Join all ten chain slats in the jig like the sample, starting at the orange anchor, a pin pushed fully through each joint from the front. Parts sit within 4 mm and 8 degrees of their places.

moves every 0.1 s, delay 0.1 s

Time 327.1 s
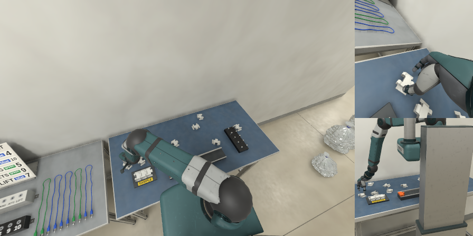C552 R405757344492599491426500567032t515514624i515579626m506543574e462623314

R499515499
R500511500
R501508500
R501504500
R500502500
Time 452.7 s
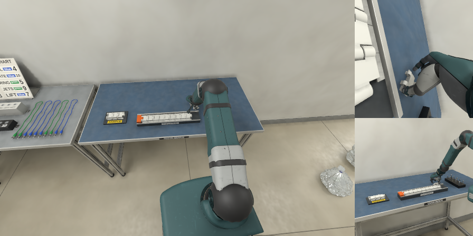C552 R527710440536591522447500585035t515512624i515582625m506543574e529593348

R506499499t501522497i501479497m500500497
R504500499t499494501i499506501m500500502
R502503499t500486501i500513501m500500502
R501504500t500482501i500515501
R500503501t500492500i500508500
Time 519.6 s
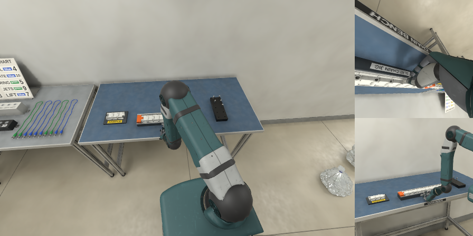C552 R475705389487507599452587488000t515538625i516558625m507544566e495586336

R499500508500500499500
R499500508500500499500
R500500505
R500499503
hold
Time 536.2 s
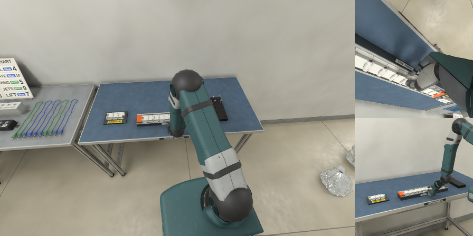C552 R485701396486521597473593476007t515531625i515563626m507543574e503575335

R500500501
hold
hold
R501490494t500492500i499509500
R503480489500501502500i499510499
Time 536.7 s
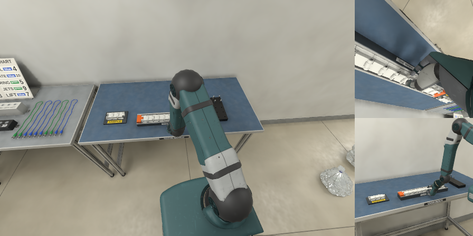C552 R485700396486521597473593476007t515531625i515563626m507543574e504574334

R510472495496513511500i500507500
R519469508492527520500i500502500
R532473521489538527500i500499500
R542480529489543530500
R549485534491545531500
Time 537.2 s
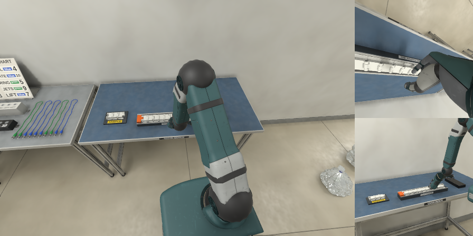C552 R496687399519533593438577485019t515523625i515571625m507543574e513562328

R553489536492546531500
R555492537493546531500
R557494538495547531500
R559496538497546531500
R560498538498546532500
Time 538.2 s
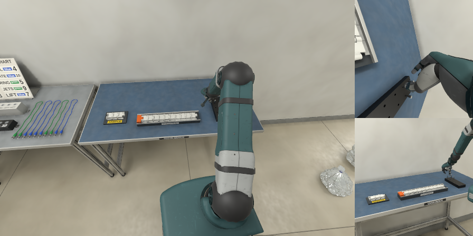C552 R556686434532594513473496596019t515523625i515570625m507543574e544575340

R536516518505531523500
R523516511505524518500
R513515506504516513500
R506510502503508506500
R501504500501503502500
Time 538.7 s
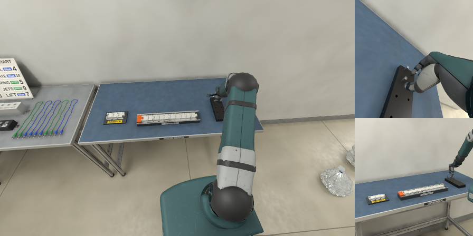C552 R568694441503599511521488597019t515523625i515570625m507543574e550585344

hold
R500500500
hold
R500500500
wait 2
R497507502500499500500t500506500i500495500
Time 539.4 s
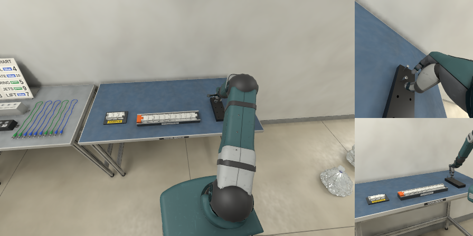C552 R569695442503599512522488597019t515523625i515570625m507543574e550585344

R496514505
R497514504t500506500i500495500
R499508502t500505500i500495500
R500503500t500505500i500495500
Rt500505500i500495500
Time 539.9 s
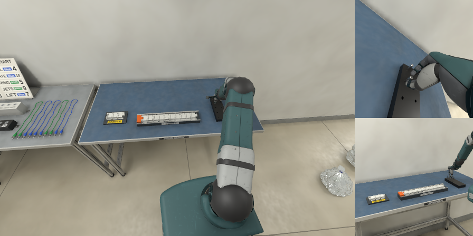C552 R567700443502599512521488597006t515531625i515563625m507543574e550590346

R500500500t500505500i501495500
Rt500505500i501495500
Rt500505500i501495500
Rt500502499i500498499
Rt501505498i501495498m500500499
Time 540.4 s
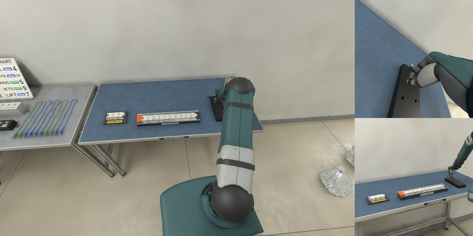C552 R567700443502599512521488597000t515536625i516558626m507543574e550590346

Rt501507497i501493497m500500497
hold
Rm500500497
Rm500500497
Rm500500497
R500499500
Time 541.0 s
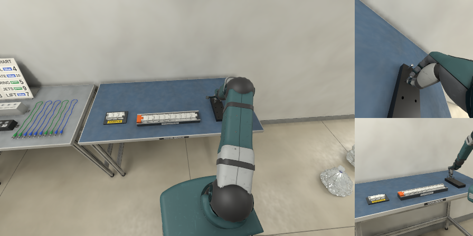C552 R567700443502599512521488597000t515537624i516557625m507543569e550590346

R500491500m500500497
R499482499500499499500
R496476497499493494500
R490474493498485488500m500501498
R477477485497474479500
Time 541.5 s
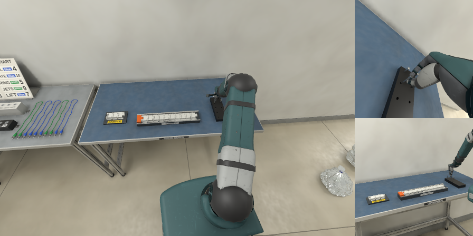C552 R566692442508599511514488598000t515537624i516557625m507544566e549585344

R465483476497466473500
R456488469497461470500
R452492465497460469500
R450496462498459468500
R450499461499459469500
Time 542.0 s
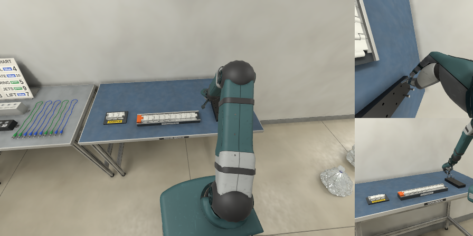C552 R545684426549582529442506581000t515537624i516557625m507545565e536567335

R450501460500459469500
R450502460502459469500
R451504460503459469500
R452505460505460469500
R454507460506460469500
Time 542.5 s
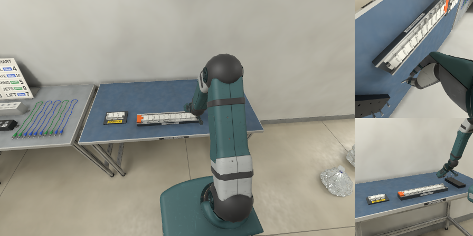C552 R520684407549549572416548525000t515537624i516557625m507545565e523560329

R456509461507460469500
R459510464508461470500
R463512468509463471500
R471513475509468475500
R479513481509474478500
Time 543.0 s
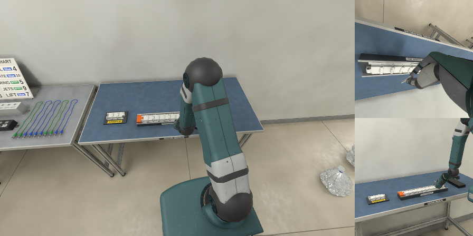C552 R499688390507519598450585487000t515537624i516557625m507545565e511564330

R487512488507480483500
R493511493505486488500
R497506497503493494500
hold
hold
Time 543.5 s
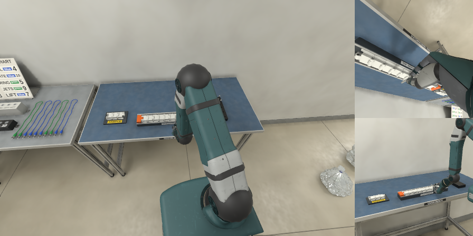C552 R494692386489511599470594486000t515537624i516557625m507545565e507569332

R500500500
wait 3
R499507501502501502500
R499514501503502504500
R499520500
R499522500501500501500
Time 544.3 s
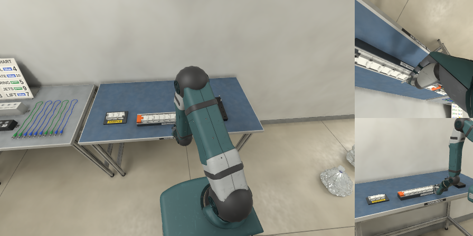C552 R494696387490509599466593489000t515537624i516557625m507545565e506575336

R500521502
R500519504
R500512504500500500500
R500506504
R500502505
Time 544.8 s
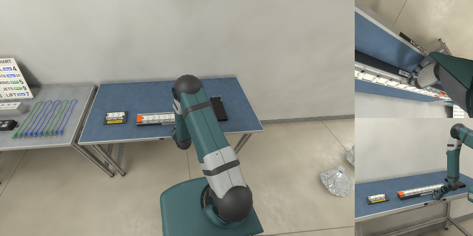C552 R494705388490508599466594489000t515537624i516557625m507545565e505584340

R499500507500500499500
R499500508
R500500508
R500500508500500499500
R499499508
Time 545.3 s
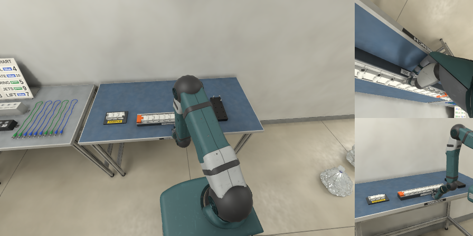C552 R493705392490508599467594489000t515537624i516557625m507545565e505584340

R500500506
R500500503
hold
hold
hold
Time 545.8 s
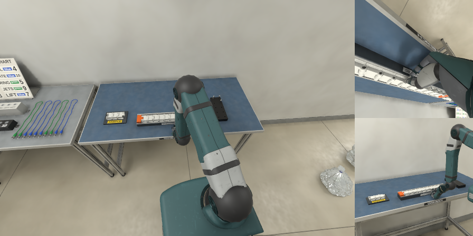C552 R493705394490508599468594489000t515537624i516557625m507545565e506584340

Rt500506499i501495499
Rt500502500i500498500
Rt500499500i500501500
Rt500497499i499503499
Rt500497499
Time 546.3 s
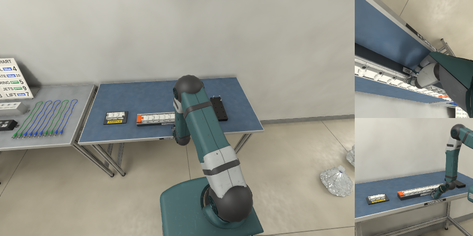C552 R493705394490508599468594489001t515535625i516558625m507545565e506584340

Ri500502500
hold
Rt500499500m500500501
Rm500499503
Rt500499501i499501500m500498504
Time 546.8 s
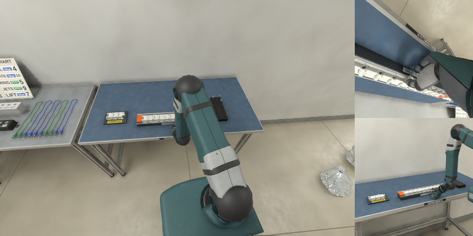C552 R493705394490508599468594489005t515533624i516561625m507545565e506584340

Rm500498504
R501500496m500499504
R501500492
R501500491500499500500m499500502
R501499491499499499500m499500502
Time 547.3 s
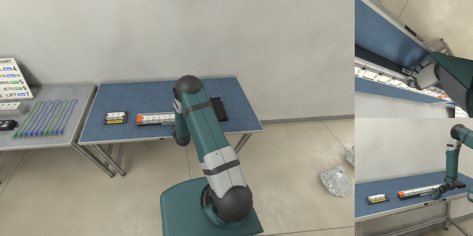C552 R493705392490508599468594489005t515532625i515562625m507542571e505584340

R502493495492497494500
R504487499485496488500m500501502
R504488502487496490500t500499500
R502494504
R500499507500500500500m500501501
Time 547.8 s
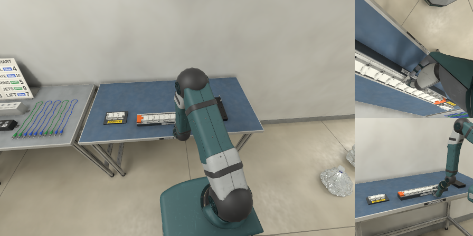C552 R494702391487524596480594473006t515531625i515562625m506543573e508573336

R500499509503501501500
R500499509
R500499508502500501500
R499499508501500500500
R499498508
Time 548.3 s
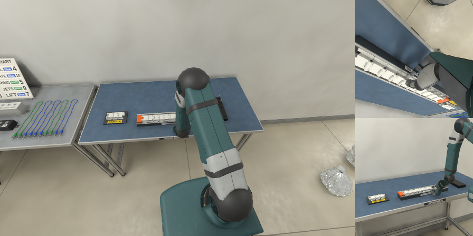C552 R494701395487521597479595477007t515531625i515562625m506544574e508575336

R499498507
R500499504
hold
hold
hold
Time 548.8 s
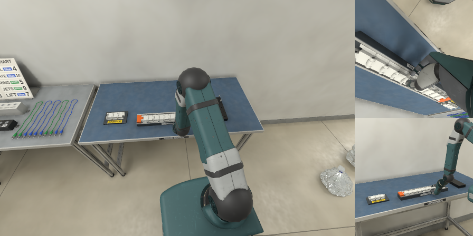C552 R494701397488521597480595477007t515531625i515562625m506544574e508575336

R501492494t500492500i500509500
R502482488500501502500i500511500
R508473494497512510500i500508500
R515470505494524519500i500502500
R526474517492534525500i500499500
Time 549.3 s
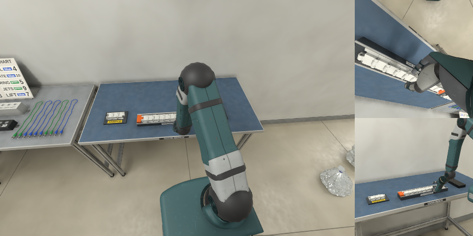C552 R498691395501524597462590478019t515523625i515572625m506544574e511565331

R536480525492540528500
R543485530493543530500
R546489531494544530500
R549492532495544530500
R551493533496543529500
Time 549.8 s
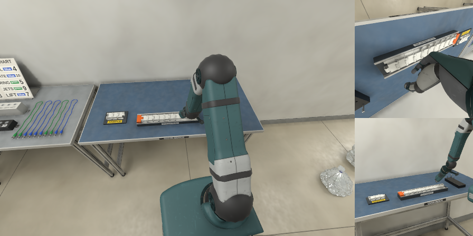C552 R521684409549550571418555518019t515523625i515571625m506544574e524561330

R553494534498544530500
R554496534499544530500
R554498534501543530500
R555501534502543530500
R556503533503543530500
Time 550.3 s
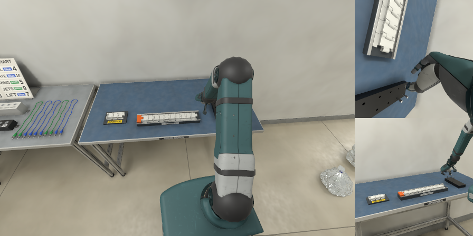C552 R550684426552582526440513579019t515523625i515571625m506544574e538567336

R556505532505543530500
R553508529506542530500
R549511526507540529500
R540514520507534525500
R531515515507529521500
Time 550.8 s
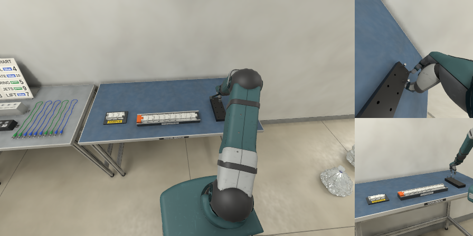C552 R574689439514599509510490599019t515523625i515571625m506544574e552581342

R519515509506522516500
R510514504505515512500
R505509501503508506500
hold
hold
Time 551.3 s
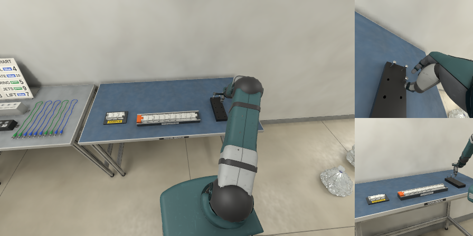C552 R580695442498599514536488593019t515523625i515571625m506544574e555588344

hold
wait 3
R498507503t501506500i500496500
R496513505
R497514504t500506500i499496500
R499508502500500500500t500505500i500496500
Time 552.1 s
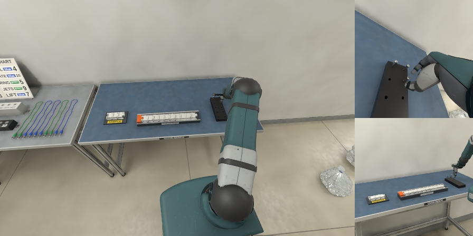C552 R579698443498599514535488593013t515528625i516568625m506544574e555592345

R500504500t500505500i500496500
Rt500505500i500495500
Rt500505500i500495500
Rt499505500i500495500
Rt500505500i501495500
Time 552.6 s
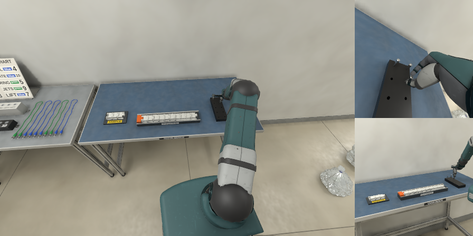C552 R579700444498599514535488593002t515535625i515561625m506544574e555593345

Rt500505500i501495500
Rt500503499i500497499
Rt501507497i501494497m500500497
Ri501494497
Rt501509497i501492498m500500497
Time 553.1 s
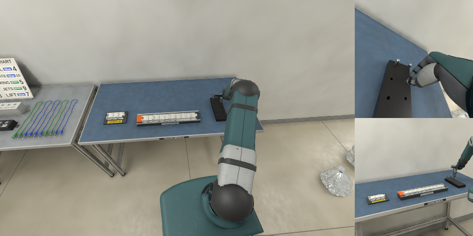C552 R579700444498599514535488593000t515538625i516558625m506544573e555593345

Rm500500497
Rm500500497
R500498500m500500497
R500491500
R499482499500498499500m500500497
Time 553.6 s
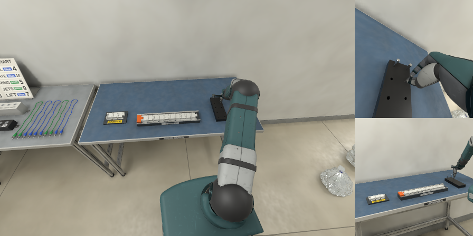C552 R579700444498599514535488593000t515538624i516558626m506544569e555592345

R495475497498492493500
R489474493497484487500
R476478485495474479500m500501498
R464483476494465472500
R454487469494460469500
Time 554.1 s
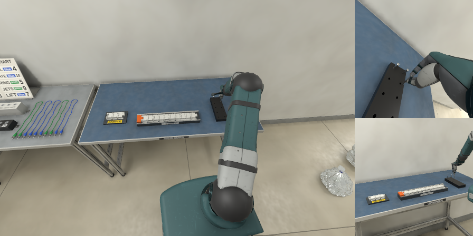C552 R572687439518598511503488599000t515538624i516558626m507545565e549577340

R450492466494459468500
R449496463495458468500
R449499461497458468500
R448500460498458468500
R448502460499458468500
